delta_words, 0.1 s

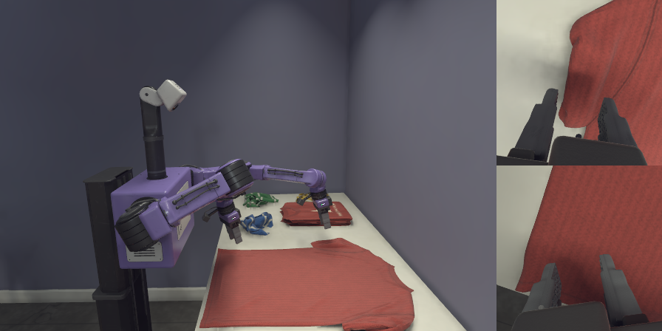R -70 560 1230, 22 97 10, 49 -2 -87, 41. L 319 556 1338, 23 97 -1, 5 -3 -100, 43. Base. Camera 1456, -1 21 98, 100 3 0

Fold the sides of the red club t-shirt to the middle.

R left 11 down 15 away 28 tipaway 1 ccw 2 tipright 1 L right 10 down 11 away 2 tipright 2 B500500500
